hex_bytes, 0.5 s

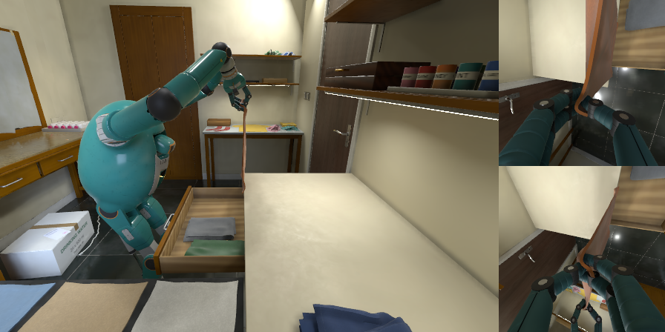R -22 104 996, 34 81 47, -92 40 -3, 0, tips 0 -1 144, 12 7 147, -12 -3 143. L -28 106 1225, 40 91 -6, -92 40 -4, 0, tips 0 6 145, 12 -4 147, -12 -3 146. Base. Camera 1347, 0 36 93, 100 -1 0

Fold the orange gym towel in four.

800800800800800800FFF800800800800800800800800800800800800800800800FF480080080080080080080080080081CAE3802
